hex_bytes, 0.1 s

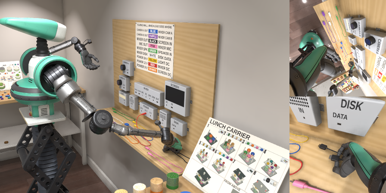R 139 739 1484, -26 86 44, 85 -1 52, 7, tips 18 31 106, 21 62 108, 6 44 72, -10 40 64, -21 39 57. L -315 329 1940, 77 21 -60, 5 -96 -27, 20, tips 15 -29 124, 21 -64 125, 4 -65 125, -12 -65 122, -28 -67 109. Base. Camera 737, 0 28 96, 100 -1 0

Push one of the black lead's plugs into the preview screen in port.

8327C77AF800800800FFF8008008008008008008008017E87FF8027EE80A80D7F0800800800800800800C9E800800800800800800800800800800800800800800800800800800
